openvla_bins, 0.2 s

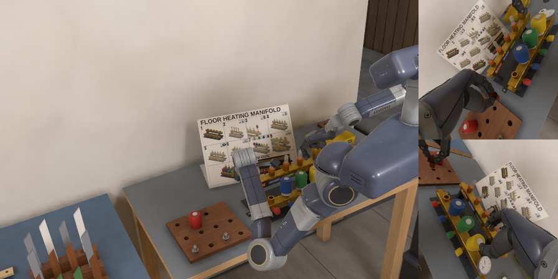R 408 71 1698, 7 86 51, -84 -23 50, 40, tips 15 19 124, 24 74 125, 7 74 125, -10 40 66, -21 39 60. L 145 181 1590, 7 86 51, -5 51 -86, 6, tips 15 -35 124, 24 -58 125, 6 -54 125, -10 -42 59, -22 -41 53. Base. Camera 1129, -7 -86 -51

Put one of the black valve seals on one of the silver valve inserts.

128 128 128 128 128 128 108 128 128 128 128 128 128 128 128 128 128 128 128 128 128 128 149 121 140 128 128 128 0 128 128 128 128 128 128 128 128 128 128 128 128 128 128 128 128 128 128
